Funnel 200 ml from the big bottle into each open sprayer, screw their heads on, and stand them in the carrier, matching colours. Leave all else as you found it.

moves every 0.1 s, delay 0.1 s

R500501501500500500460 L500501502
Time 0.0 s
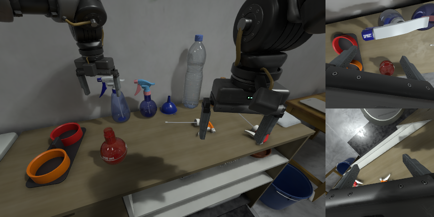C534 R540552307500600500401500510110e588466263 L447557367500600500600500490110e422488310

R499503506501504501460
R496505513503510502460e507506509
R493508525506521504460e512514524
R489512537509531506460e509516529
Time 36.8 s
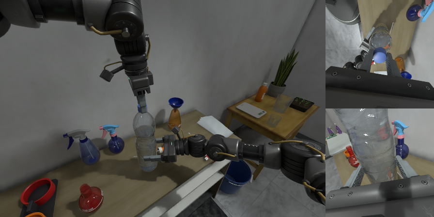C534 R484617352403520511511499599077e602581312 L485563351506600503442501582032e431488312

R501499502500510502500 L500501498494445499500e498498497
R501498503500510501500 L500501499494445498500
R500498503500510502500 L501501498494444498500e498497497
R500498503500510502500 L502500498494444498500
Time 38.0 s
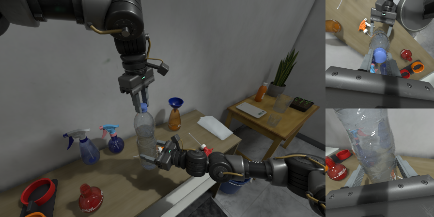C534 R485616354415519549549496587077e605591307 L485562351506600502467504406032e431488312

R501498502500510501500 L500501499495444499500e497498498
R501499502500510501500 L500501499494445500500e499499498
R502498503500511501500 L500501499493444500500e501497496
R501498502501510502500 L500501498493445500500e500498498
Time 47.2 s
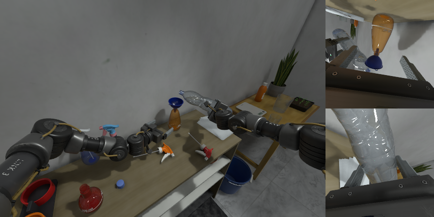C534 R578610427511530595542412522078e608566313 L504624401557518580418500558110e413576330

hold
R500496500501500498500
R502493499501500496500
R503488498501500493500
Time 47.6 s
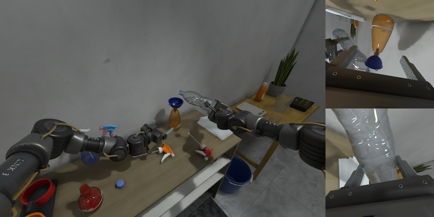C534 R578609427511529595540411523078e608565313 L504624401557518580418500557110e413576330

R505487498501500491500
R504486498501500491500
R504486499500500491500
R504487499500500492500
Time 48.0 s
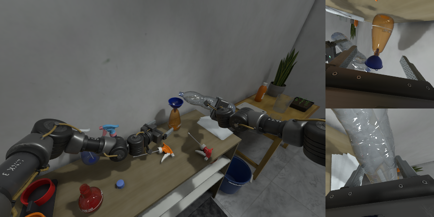C534 R581605426515529595529407523078e609561313 L504624401557518580418500558110e413576330

R503487499501500493500
R502490499501500495500
R501492499501500496500
R501493500501500496500
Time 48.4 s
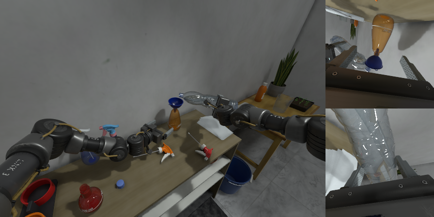C534 R582601426518528594520405524078e610558313 L504624401557518580418500558110e413576330

R500493500501500496500
R500493500501500497500
R500493500501500498500
R500494500501500498500
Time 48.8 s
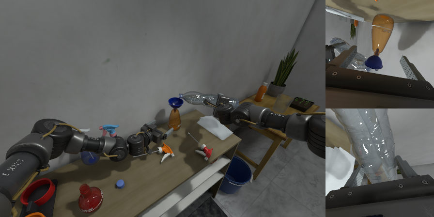C534 R582600426519527594516404524078e610557313 L504624401557518580418500558110e414576330

R500495500501500498500
hold
hold
hold
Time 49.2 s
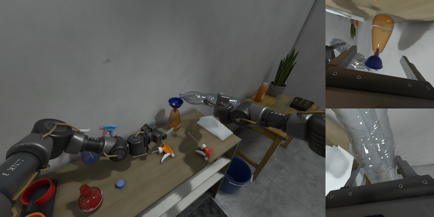C534 R583599426519527594514404524078e609556314 L504624401557518580418500558110e413576330

hold
hold
R499497499
hold
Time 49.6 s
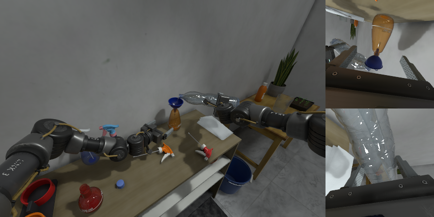C534 R582599426519527594514404524078e610556314 L504624401557518580418500558110e413576330

hold
R500497500
hold
hold
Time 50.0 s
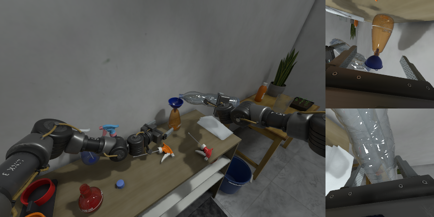C534 R583599426519527594514404524078e610556313 L504624401557518580418500558110e413576330

hold
hold
hold
hold
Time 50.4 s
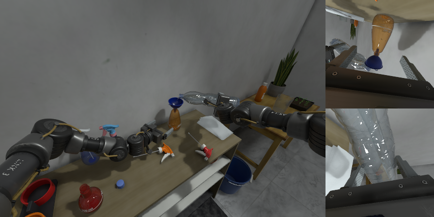C534 R583599426519527594514404524078e610556313 L504624401557518580418500558110e413576330

hold
hold
hold
hold
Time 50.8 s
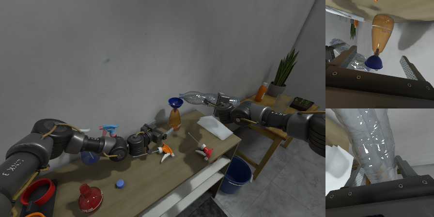C534 R583599426519527594514404524078e610556313 L504624401557518580418500558110e413576330

hold
hold
hold
hold
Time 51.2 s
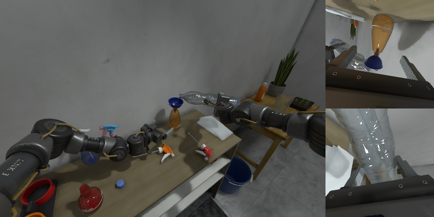C534 R583599426519527594514404524078e610556313 L504624401557518580418500558110e413576330

hold
hold
hold
hold
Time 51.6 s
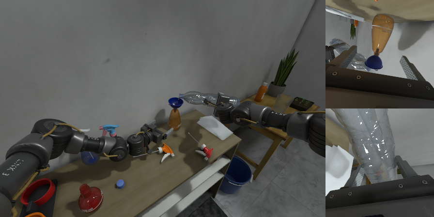C534 R583599426519527594514404524078e610556313 L504624401557518580418500558110e413576330

hold
R499497500
R499496500501500499500
R499495500
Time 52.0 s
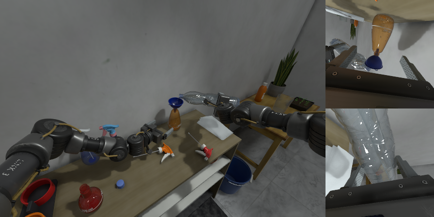C534 R583598426520527594513404524078e610556314 L504624401557518580418500558110e413576330

R499495500
R499496500501500500500
hold
hold
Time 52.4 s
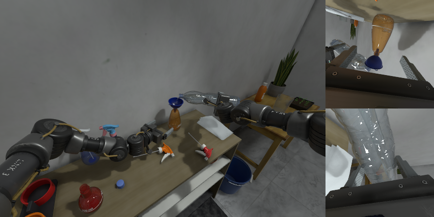C534 R583598426520527594513404525078e610555314 L504624401557518580418500558110e413576330

hold
hold
hold
hold
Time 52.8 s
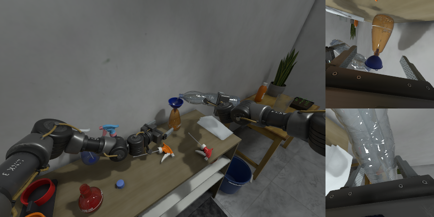C534 R583598426520527594513404525078e610555314 L504624401557518580418500558110e413576330

hold
hold
hold
hold
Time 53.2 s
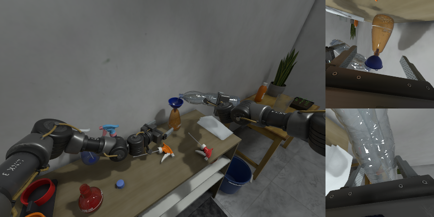C534 R583598426520527594513404525078e610555314 L504624401557518580418500558110e413576330

hold
hold
hold
hold
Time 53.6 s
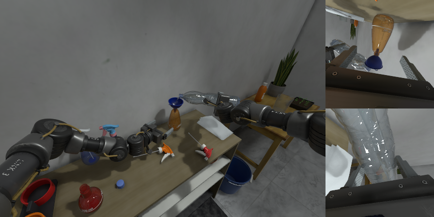C534 R583598426520527594513404525078e610555314 L504624401557518580418500558110e413576330

hold
hold
hold
hold
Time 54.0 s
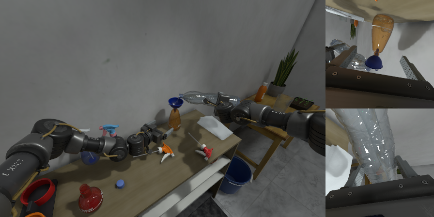C534 R583598426520527594513404525078e610555314 L504624401557518580418500558110e413576330

hold
hold
hold
hold
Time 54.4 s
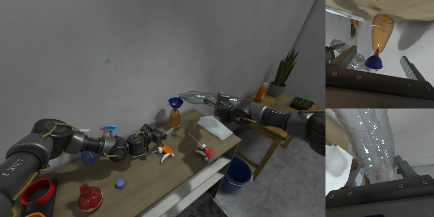C534 R583598426520527594513404525078e610555314 L504624401557518580418500558110e413576330

hold
hold
R499499500501500501500
R498502500501500503500
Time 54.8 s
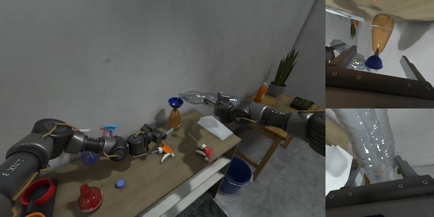C534 R583598426520527594513404525078e610556314 L504624401557518580418500558110e413576330

R497509500502500508500
R495515500502500513500
R493519500502500517500
R491519501502500517500
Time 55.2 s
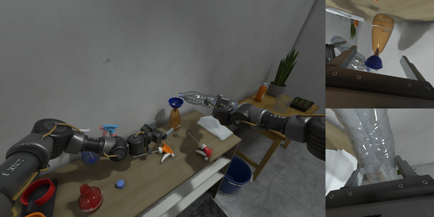C534 R580605426514529595531408523078e610560313 L504624401557518580418500558110e413576330

R491515500503500514500
R492510500503500510500
R495504500502500506500
R498500500501500502500
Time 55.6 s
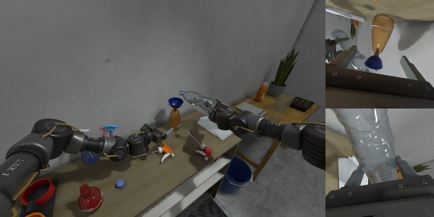C534 R578609426511529595543412522078e609566313 L504624401557518580418500558110e413576330

hold
hold
hold
hold
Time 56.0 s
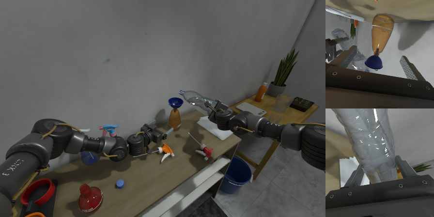C534 R578609426511529595543412522078e609566313 L504624401557518580418500558110e413576330

hold
R499497500501500499500
hold
hold
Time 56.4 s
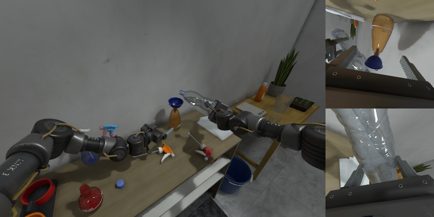C534 R578609426511529595542412522078e609566313 L504624401557518580418500558110e414576330

hold
hold
hold
R499498500
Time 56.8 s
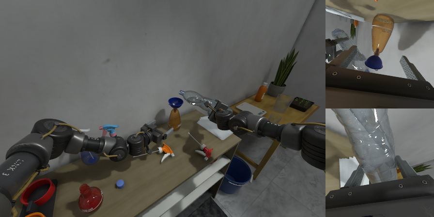C534 R578609426511529595542412522078e609566313 L504624401557518580418500558110e413576330

hold
hold
hold
hold
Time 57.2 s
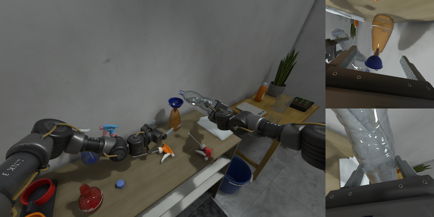C534 R578609426511529595542412522078e609566313 L504624401557518580418500558110e413576330

hold
hold
hold
hold
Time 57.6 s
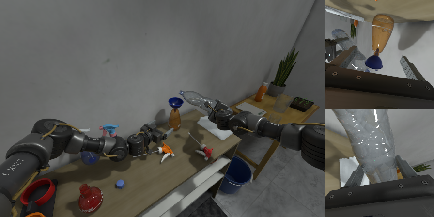C534 R578609426511529595542412522078e609566313 L504624401557518580418500558110e413576330

hold
hold
hold
hold
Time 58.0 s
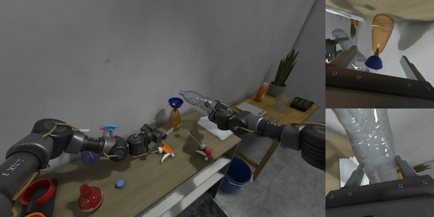C534 R578609426511529595542412522078e609566313 L504624401557518580418500558110e413576330

hold
hold
R500496500501500498500
R501493500501500496500
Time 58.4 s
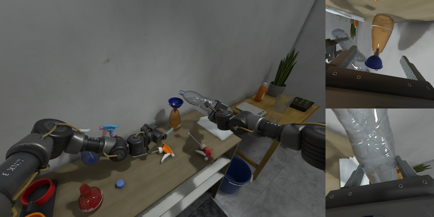C534 R578609426511529595542412522078e609566313 L504624401557518580418500558110e413576330

R503490500501500494500
R504488499500500492500
R505487499500500491500
R504486500501500491500
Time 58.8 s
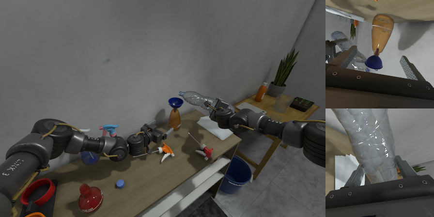C534 R580606426514529595533408523078e610562313 L504624401557518580418500558110e413576330

R504487500501500491500
R504486500500500491500
R504487500500500492500
R503489500500500493500
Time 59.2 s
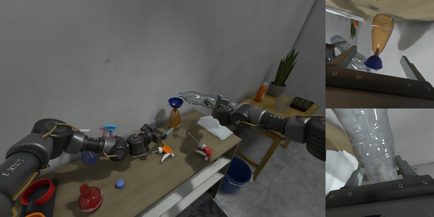C534 R582601426517528594521405524078e610558313 L504624401557518580418500558110e414576330

R501490500501500495500
R500492500501500496500
R500493500501500497500
R500493500501500497500
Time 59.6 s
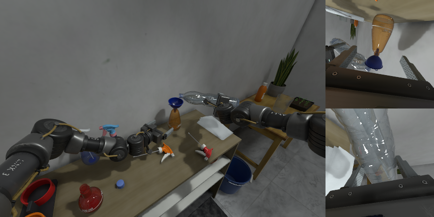C534 R583599426519527594514404525078e610556314 L504624401557518580418500558110e414576330

R500492500501500497500
R500493499501500497500
R500493500501500498500
R499495500501500499500
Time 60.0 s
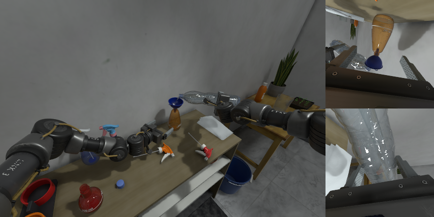C534 R583597425521527594510404525078e609554314 L504624401557518580418500558110e414576330

hold
hold
hold
hold
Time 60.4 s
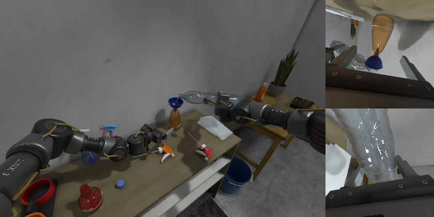C534 R583596426521526594510404525078e609554314 L504624401557518580418500558110e414576330

hold
hold
hold
hold
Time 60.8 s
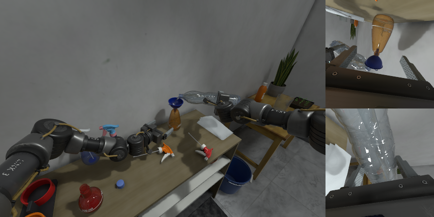C534 R583596426521526594510404525078e609554314 L504624401557518580418500558110e413576330

hold
hold
hold
hold
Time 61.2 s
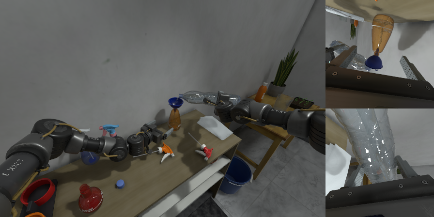C534 R583596426521526594510404525078e609554314 L504624401557518580418500558110e413576330

hold
hold
hold
hold
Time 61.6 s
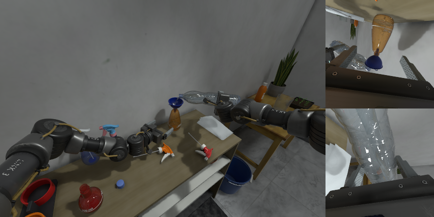C534 R583596426521526594510404525078e609554314 L504624401557518580418500558110e414576330

hold
hold
hold
hold
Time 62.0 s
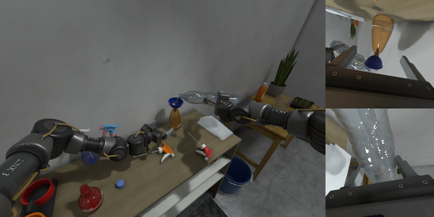C534 R583596426521526594510404525078e609554314 L504624401557518580418500558110e413576330

hold
R500497500501500500500
R500497500501500499500
R500496500
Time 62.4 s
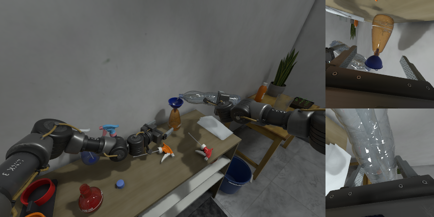C534 R583596426521526594509404525078e609554314 L504624401557518580418500558110e413576330

hold
R499496500501500500500
hold
hold
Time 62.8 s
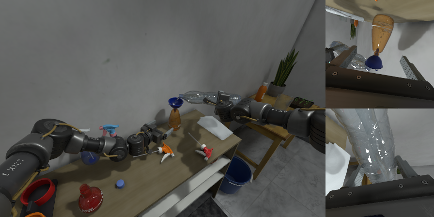C534 R583596426521526594508403525078e609554314 L504624401557518580418500558110e414576330

hold
hold
hold
hold
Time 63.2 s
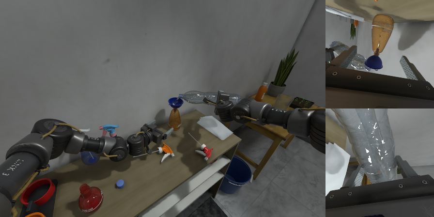C534 R583596426521526594508403525078e609554314 L504624401557518580418500558110e414576330

hold
hold
hold
hold
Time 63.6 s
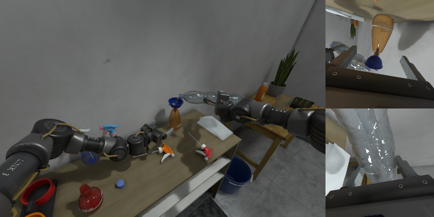C534 R583596426521526594508403525078e609554314 L504624401557518580418500558110e414576330

hold
hold
hold
hold
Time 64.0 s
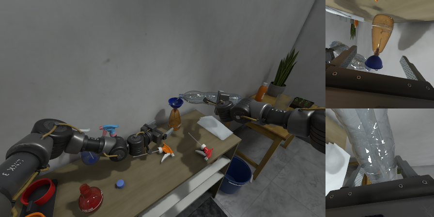C534 R583596426521526594508403525078e609554314 L504624401557518580418500558110e414576330

hold
hold
hold
hold
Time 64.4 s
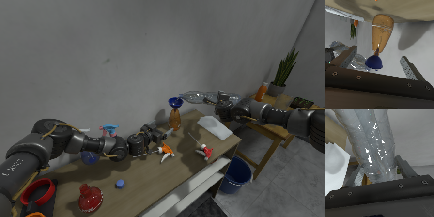C534 R583596426521526594508403525078e609554314 L504624401557518580418500558110e414576330

hold
hold
hold
hold
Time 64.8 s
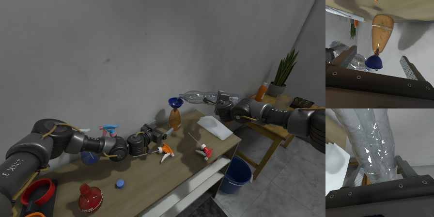C534 R583596426521526594508403525078e609554314 L504624401557518580418500558110e414576330

hold
hold
hold
R499499500501500501500
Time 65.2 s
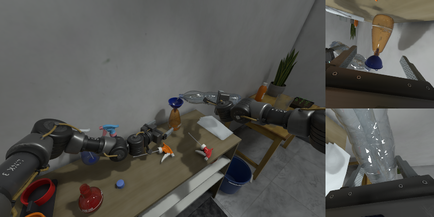C534 R583596426521526594508403525078e609554314 L504624401557518580418500558110e414576330

R499503500501500503500
R498507500501500506500
R496514500502500511500 L500501501
R494519500502500515500
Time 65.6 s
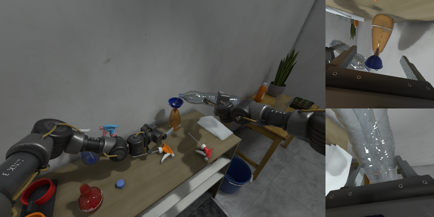C534 R582600426518527594519405524078e610556314 L504624401557518580418500557110e414576330

R493523500502500518500
R491521501502500518500
R491516501502500515500
R492511501502500511500
